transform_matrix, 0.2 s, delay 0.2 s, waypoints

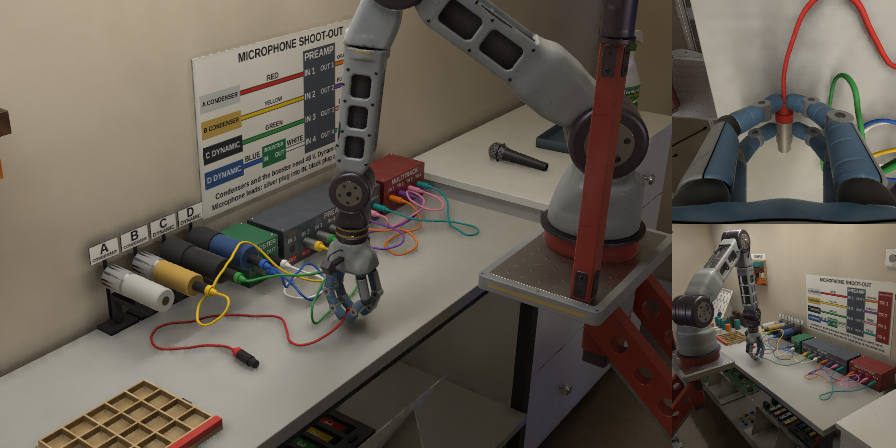R 558 204 40, 0 0 -100, 100 9 0, 1, tips 19 -8 146, 18 9 146, -18 15 146, -18 -15 146. Base. Camera -308 1359 866, 56 -72 -41, -79 -62 0
matrix: -0.094 0.996 -0.003 0.558 0.996 0.094 0.000 0.204 0.001 -0.003 -1.000 0.040; gripper: 0.001; thumb: 0.019 -0.008 0.146; index: 0.018 0.009 0.146; middle: -0.018 0.015 0.146; ring: -0.018 -0.015 0.146
base: 0.000 0.000 0.000

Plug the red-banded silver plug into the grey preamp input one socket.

matrix: -0.094 0.996 -0.005 0.558 0.996 0.094 0.000 0.188 0.000 -0.005 -1.000 0.079; gripper: 0.000; thumb: 0.019 0.014 0.134; index: 0.018 -0.022 0.128; middle: -0.018 -0.017 0.129; ring: -0.018 0.016 0.129
base: 0.000 0.000 -0.001
